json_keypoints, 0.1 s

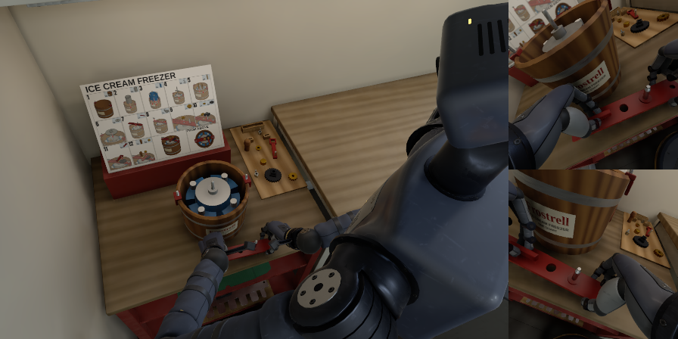R 349 -58 22, 19 28 -94, 86 -51 2, 25, tips 15 17 124, 15 70 125, 6 44 70, -10 40 62, -21 40 56. L 425 73 57, -9 -15 -98, -86 51 1, 5, tips 15 -37 124, 24 -56 126, 6 -56 125, -10 -43 56, -22 -42 51. Base. Camera 105 395 1063, 36 -51 -78, -77 -64 6
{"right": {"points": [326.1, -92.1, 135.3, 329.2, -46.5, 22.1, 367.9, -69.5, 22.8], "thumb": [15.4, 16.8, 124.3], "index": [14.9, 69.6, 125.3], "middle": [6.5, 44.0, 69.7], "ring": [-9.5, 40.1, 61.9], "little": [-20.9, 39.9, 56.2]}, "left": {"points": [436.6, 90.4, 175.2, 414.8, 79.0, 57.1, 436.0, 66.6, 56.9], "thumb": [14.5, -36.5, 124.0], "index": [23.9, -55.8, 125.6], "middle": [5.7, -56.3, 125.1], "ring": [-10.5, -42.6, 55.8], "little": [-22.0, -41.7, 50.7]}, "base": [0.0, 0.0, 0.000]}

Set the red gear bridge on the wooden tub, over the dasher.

{"right": {"points": [331.4, -83.5, 170.9, 335.6, -50.2, 54.7, 361.4, -65.5, 55.1], "thumb": [17.4, 41.8, 119.3], "index": [18.9, 46.6, 118.3], "middle": [6.5, 44.0, 66.7], "ring": [-9.5, 40.1, 58.9], "little": [-20.9, 39.9, 54.2]}, "left": {"points": [444.2, 102.1, 192.1, 418.8, 80.9, 76.3, 436.1, 70.8, 76.1], "thumb": [17.6, -60.2, 114.1], "index": [21.6, -44.6, 121.2], "middle": [5.3, -46.9, 120.6], "ring": [-10.7, -42.9, 55.5], "little": [-21.4, -41.3, 51.0]}}
